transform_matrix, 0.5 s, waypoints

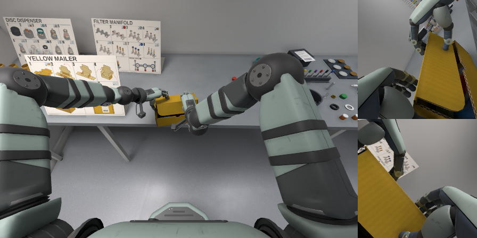R 588 -22 931, 58 11 -81, 79 14 59, 38, tips 11 13 104, 17 63 105, 3 63 104, -11 61 103. L 603 85 915, 20 -24 -95, -60 74 -31, 67, tips 13 2 104, 17 -79 105, 3 -77 105, -11 -73 102. Base. Head 0 55. Camera 127 1 1466, 57 0 -82, 0 -100 0
right matrix: -0.176 0.794 0.583 0.588 0.984 0.141 0.105 -0.022 0.002 0.592 -0.806 0.931; gripper: 0.038; thumb: 0.011 0.013 0.104; index: 0.017 0.063 0.105; middle: 0.003 0.063 0.104; ring: -0.011 0.061 0.103
left matrix: -0.777 -0.598 0.196 0.603 -0.629 0.739 -0.240 0.085 -0.001 -0.309 -0.951 0.915; gripper: 0.067; thumb: 0.013 0.002 0.104; index: 0.017 -0.079 0.105; middle: 0.003 -0.077 0.105; ring: -0.011 -0.073 0.102
base: 0.000 0.000 0.000
head: 0.000 0.960

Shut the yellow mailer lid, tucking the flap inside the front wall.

right matrix: -0.175 0.793 0.583 0.589 0.985 0.140 0.105 -0.022 0.002 0.592 -0.806 0.931; gripper: 0.021; thumb: 0.013 0.019 0.104; index: 0.017 0.059 0.104; middle: 0.003 0.061 0.104; ring: -0.010 0.060 0.102
left matrix: -0.777 -0.578 0.250 0.602 -0.630 0.713 -0.308 0.085 0.000 -0.396 -0.918 0.912; gripper: 0.065; thumb: 0.013 0.001 0.104; index: 0.018 -0.078 0.105
head: 0.000 0.958
